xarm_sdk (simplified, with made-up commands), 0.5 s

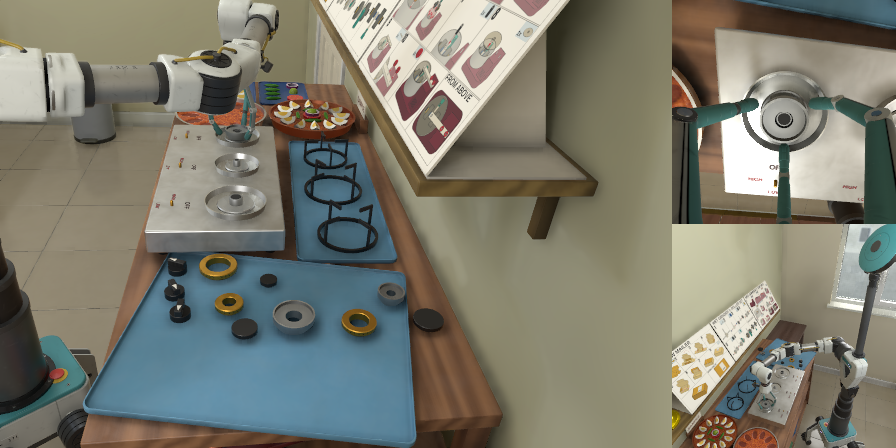R 656 -21 92, -1 0 -100, -86 -52 0, 74, tips 0 -44 199, 38 21 199, -37 22 199. Base. Camera -122 -1160 665, 61 59 -53, 72 -69 8
arm.set_servo_cartesian([655.7, -20.7, 91.7, 179.7, 0.2, -58.8])
arm.set_gripper_position(358)
arm.move_thumb(0.0, -43.5, 198.8)
arm.move_index(37.8, 21.0, 199.0)
arm.move_middle(-37.0, 21.6, 199.3)
base.move(0.0, 0.0, 0.0)

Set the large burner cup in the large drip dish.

arm.set_servo_cartesian([643.8, -45.0, 122.7, 179.7, -0.3, -59.4])
arm.set_gripper_position(418)
arm.move_thumb(0.0, -49.4, 198.8)
arm.move_index(42.7, 25.0, 199.0)
arm.move_middle(-42.9, 24.6, 199.3)
base.move(0.0, -0.2, 0.0)
